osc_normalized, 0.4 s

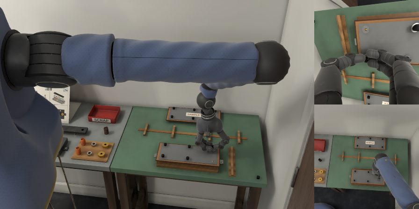R 428 -733 873, -1 -17 -99, 22 96 -17, 3, tips 0 -15 159, 15 9 159, -15 13 161. Base. Camera -705 -554 1909, 82 5 -57, 4 -100 -3

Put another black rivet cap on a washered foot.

[-0.001, 0.000, -0.060, 0.000, 0.000, 0.000, 1.00, 0.000, 0.000, 0.000, 0.000, 0.000, 0.000, 0.000, 0.000, 0.000, 0.000, 0.000, 0.000]
